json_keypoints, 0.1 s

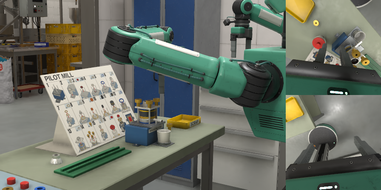R 417 -285 303, 0 0 -100, 0 -100 0, 110. L 496 165 185, 0 -1 -100, -64 77 -1, 36. Camera -549 1366 440, 68 -71 -17, -72 -69 0
{"right": {"points": [417.5, -284.7, 423.4, 417.3, -219.6, 303.5, 417.3, -349.6, 303.3]}, "left": {"points": [496.4, 165.7, 304.6, 478.4, 186.0, 184.4, 514.1, 143.4, 184.7]}}

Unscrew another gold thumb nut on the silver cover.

{"right": {"points": [417.4, -284.5, 423.7, 417.3, -219.5, 303.7, 417.3, -349.5, 303.7]}, "left": {"points": [481.7, 203.7, 320.8, 474.8, 230.3, 200.8, 489.1, 176.7, 200.9]}}
